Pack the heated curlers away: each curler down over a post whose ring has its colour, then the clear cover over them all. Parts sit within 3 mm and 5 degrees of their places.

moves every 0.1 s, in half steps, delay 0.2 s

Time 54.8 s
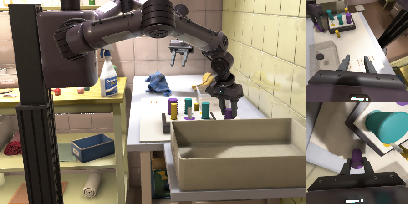C516 R570603554521595523426500568035e501510493 L527570634476575438407500536043e464497685

R487402496500492500500
R475406491500486500500
R455428484500482500500
R434452478500480500500e465474461
R415476475500478500500e457484449
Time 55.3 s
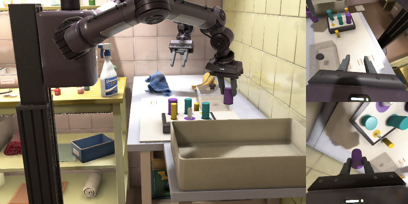C516 R567579553519595524421500561035e494498488 L527570634476575438407500536043e464497685

R404492473500478500500e456500442
R402502469499478501500e457510440
R406504470500478503500e457512446
R422510476501478501500
R440516484500480500500
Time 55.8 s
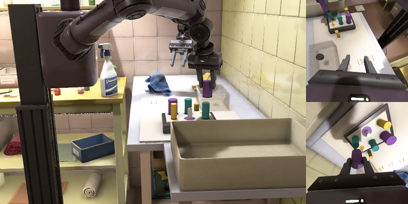C516 R545575547515595527411501546035e483497474 L527570634476575438407500536043e464497685

R464514489499484501500
R483508495499490501500
R493504499500496500500
hold
hold
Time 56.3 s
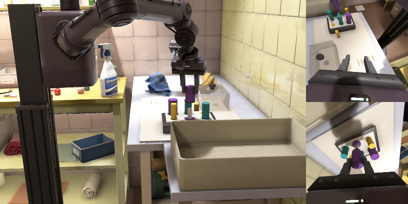C516 R531578543509595529405500530035e476501466 L527570634476575438407500536043e464497685

hold
R499508501
R499516501499500501500
R497520500e514514505
R497520500e513520501
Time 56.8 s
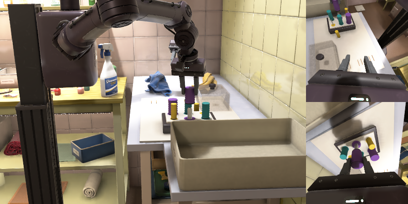C516 R531580543509595529405499530035e477501466 L527570634476575438407500536043e464497685

R499522499
R497522500
R497526500
R497530500
R499530499
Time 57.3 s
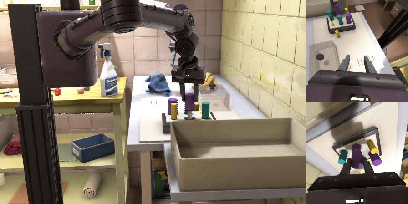C516 R531587543509595529405499530035e479505466 L527570634476575438407500536043e464497685

R499526499
R497518500
R497510500499500499510
R497504500499500499508
R497502500
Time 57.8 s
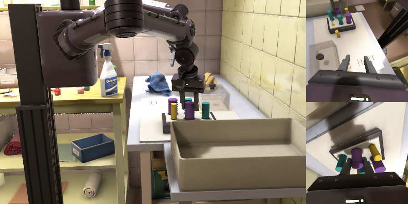C516 R531593543509595529405499530035e480507466 L527570634476575438407500536043e464497685

hold
hold
hold
hold
hold
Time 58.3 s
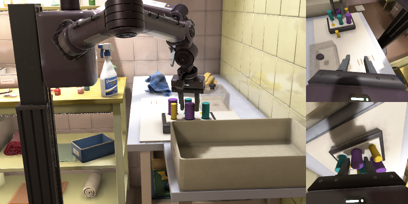C516 R531594543509595528405500530043e481508466 L527570634476575438407500536043e464497685

R499482499
R499464499
R499452504e496478504
R499448510499498501500
R506464527493494502500
R512488546487490502500
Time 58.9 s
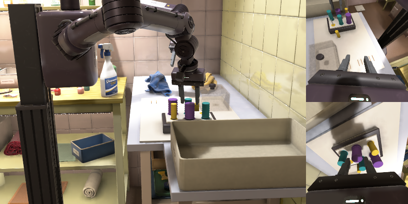C516 R532584544509596528404500530043e480504467 L527570633476575438407500536043e464497685

R521504572485486502500
R526512591482484502500e572470621
R527522596482484502500e566478637
R524528594482484502500
R517528574482484502500
